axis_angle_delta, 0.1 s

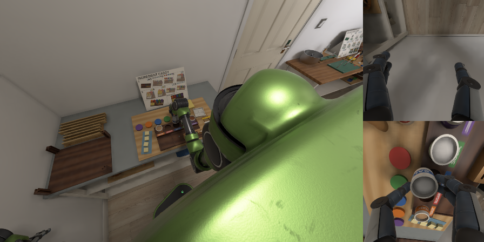R 517 -411 99, 1 0 -100, -99 11 -1, 44, tips 0 -31 145, 12 30 147, -12 30 147. L 407 530 84, 11 8 -99, -86 50 -6, 126, tips 0 75 145, 12 -74 147, -12 -74 147. Base. Head -45 55. Camera 84 -50 871, 40 -40 -82, -70 -71 0

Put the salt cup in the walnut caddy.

right position: -2.1 1.4 -0.6; rotation: 0.46 0.56 0.69 0.7; gripper: 2.9; thumb: 0.0 1.6 -0.4; index: 0.0 -1.4 -0.3; middle: 0.0 -1.3 -0.3
left position: 0.0 0.0 0.0
